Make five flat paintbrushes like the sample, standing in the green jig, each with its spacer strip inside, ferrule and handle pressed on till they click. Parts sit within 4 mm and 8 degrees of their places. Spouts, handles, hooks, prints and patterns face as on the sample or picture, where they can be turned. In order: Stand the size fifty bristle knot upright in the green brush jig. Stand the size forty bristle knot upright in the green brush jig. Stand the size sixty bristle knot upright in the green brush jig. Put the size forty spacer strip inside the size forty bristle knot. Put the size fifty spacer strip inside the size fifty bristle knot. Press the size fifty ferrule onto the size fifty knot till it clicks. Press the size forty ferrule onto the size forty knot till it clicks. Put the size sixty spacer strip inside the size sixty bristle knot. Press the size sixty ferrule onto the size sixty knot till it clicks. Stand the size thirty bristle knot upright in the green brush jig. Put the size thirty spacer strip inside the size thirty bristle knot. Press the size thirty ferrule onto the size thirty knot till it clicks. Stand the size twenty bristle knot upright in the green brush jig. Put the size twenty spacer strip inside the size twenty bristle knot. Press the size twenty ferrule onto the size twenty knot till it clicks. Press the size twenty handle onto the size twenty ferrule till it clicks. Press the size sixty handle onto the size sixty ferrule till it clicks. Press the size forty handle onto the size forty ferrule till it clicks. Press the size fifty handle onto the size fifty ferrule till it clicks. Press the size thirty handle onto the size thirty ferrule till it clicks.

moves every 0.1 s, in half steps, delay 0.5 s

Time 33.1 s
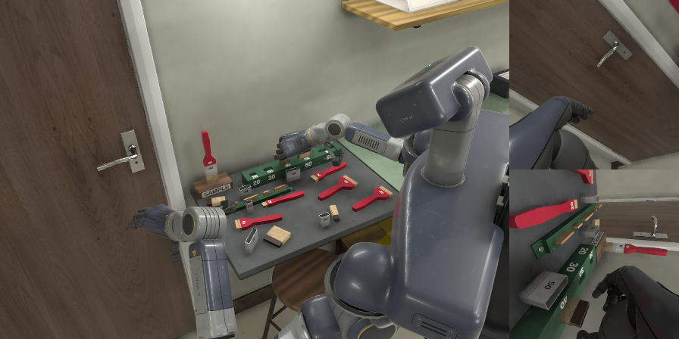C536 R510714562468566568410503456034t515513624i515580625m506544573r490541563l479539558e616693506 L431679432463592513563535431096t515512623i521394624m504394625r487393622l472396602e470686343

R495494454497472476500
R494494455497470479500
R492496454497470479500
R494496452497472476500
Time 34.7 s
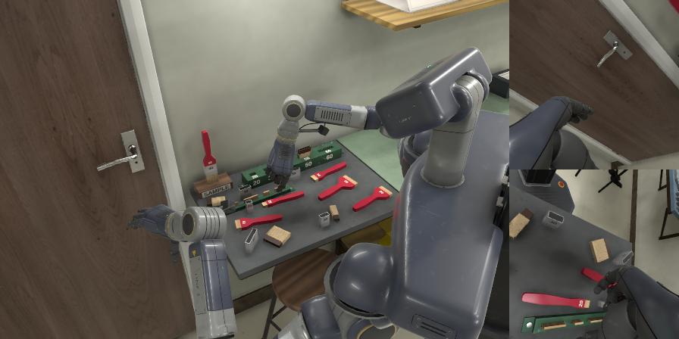C536 R504710522477590536490535407046t515505624i515588625m506544574r490540566l479539559e591665524 L431679432463592513563535431096t515512623i521394624m504394625r487393622l472396602e469686343

R492506454498472477500
R494508452498472477500
R492508454498472477500
R492510454497472476500e433478474
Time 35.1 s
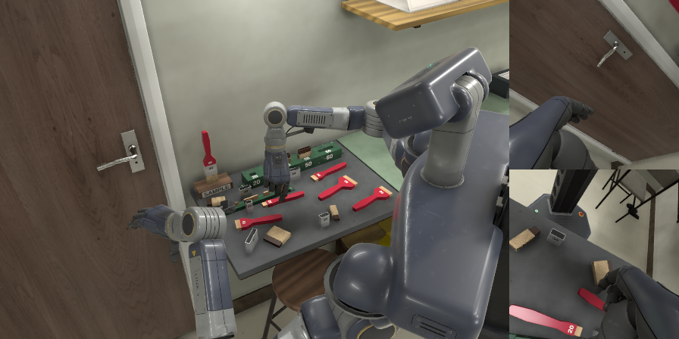C536 R502712511486594530517532407046t515505624i515588625m506544574r490540566l479539559e578662524 L431679431463592513563535431096t515512623i521394624m504394625r487393622l472396602e469686343

R492512454495472478500e433462471
R492512454497472479500e431472464
R492514454498472477500e432484457
R494518455498472477500e431486451
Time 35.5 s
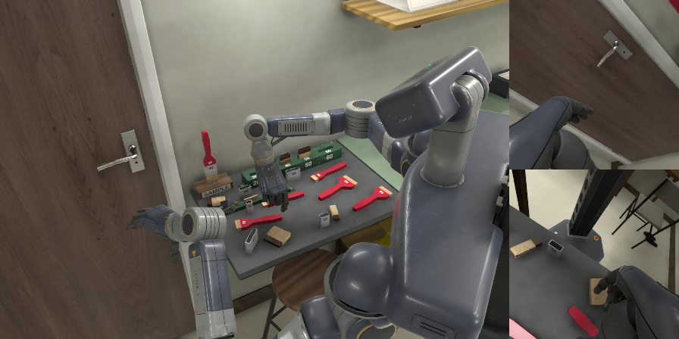C536 R500714501497596527542526413046t515505624i515588625m506544574r490540566l479539559e564660521 L431679431463592513563535431096t515512623i521394624m504394625r487393622l472396602e470686343

R494520458497472479500e437486448
R495524466499476483500e447502452
R498528475499482486500e459520459
R500526484498490493500
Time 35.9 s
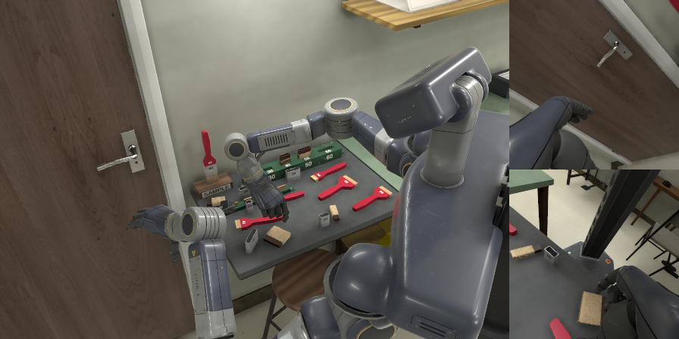C536 R499716491508597525564514424046t515505624i515588625m506544574r490540566l479539559e549654514 L431679431463592513563535431096t515512623i521394624m504394625r487393622l472396602e469686343

R501518496498496499500
hold
R503502500
hold
